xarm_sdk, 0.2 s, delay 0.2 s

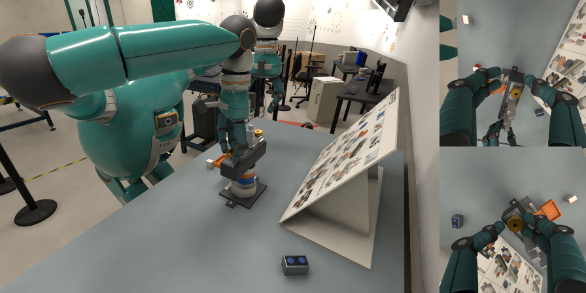R 487 -201 173, -1 -1 -100, -69 72 0, 25, tips 0 -21 145, 12 22 147, -12 20 146. L 494 -5 217, 0 0 -100, 100 3 0, 36, tips 0 27 145, 12 -26 147, -12 -26 147. Base. Camera 651 -602 433, -38 78 -50, 90 43 -2
right.set_servo_cartesian([487.3, -201.1, 173.0, 179.9, -0.9, -136.1])
right.set_gripper_position(168)
right.move_thumb(0.0, -21.2, 144.9)
right.move_index(11.5, 22.1, 147.0)
right.move_middle(-11.5, 19.5, 145.7)
left.set_servo_cartesian([493.9, -5.5, 216.6, -179.8, -0.3, 92.0])
left.set_gripper_position(243)
left.move_thumb(0.0, 27.2, 145.1)
left.move_index(11.5, -26.1, 146.7)
left.move_middle(-11.5, -25.9, 146.6)
base.move(0.0, 0.0, 0.0)

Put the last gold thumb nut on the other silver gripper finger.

right.set_servo_cartesian([487.1, -201.7, 172.9, 179.8, -0.8, -136.1])
right.set_gripper_position(164)
right.move_thumb(0.0, -20.6, 144.9)
right.move_index(11.5, 22.0, 147.0)
right.move_middle(-11.5, 18.1, 145.2)
left.set_servo_cartesian([507.2, -69.0, 207.4, -180.3, 0.1, 99.1])
left.set_gripper_position(244)
left.move_index(11.5, -26.2, 146.6)
left.move_middle(-11.5, -26.0, 146.5)
